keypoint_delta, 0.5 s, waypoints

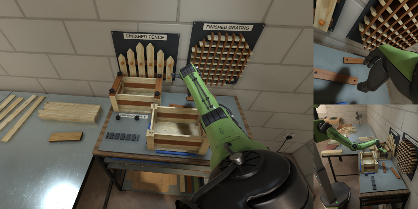R 210 596 666, 10 99 -4, 53 -2 85, 54, tips 15 12 125, 24 81 125, 6 82 126, -10 41 66. Base. Head -35 47. Camera 1650, 0 73 68, 100 0 0

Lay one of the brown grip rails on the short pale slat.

R471500532546495495503497504t500500500i500500501m500499500r500500500 B500500500
